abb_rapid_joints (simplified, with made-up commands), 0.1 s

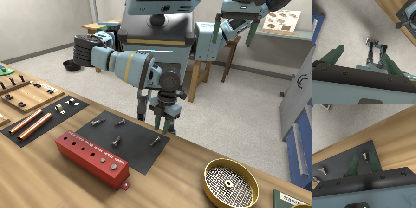R joints 130 0 -103 86 -89 83 -59, 495 52 48, 16 -10 -98, 58 81 1, 29. L joints 27 129 43 116 -38 99 -132, 323 287 352, 0 0 -100, 0 -100 0, 110. Torso joints 356. Base. Camera 968 60 504, -81 -5 -58, -8 100 2
T_ROB_R: MoveAbsJ [130.0,0.1,-103.0,86.3,-89.2,82.9,-58.7], v10, fine, tool0;
T_ROB_R: g_MoveTo 29.3;
T_ROB_L: MoveAbsJ [27.4,129.2,43.1,116.5,-37.7,98.8,-132.2], v10, fine, tool0;
T_ROB_L: g_MoveTo 110.0;
Set_torso [355.7];
Set_base [0.0,0.0,0.0];

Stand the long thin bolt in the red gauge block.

T_ROB_R: MoveAbsJ [129.8,0.2,-102.9,86.3,-89.2,82.9,-59.1], v10, fine, tool0;
Set_base [0.0,0.1,0.0];
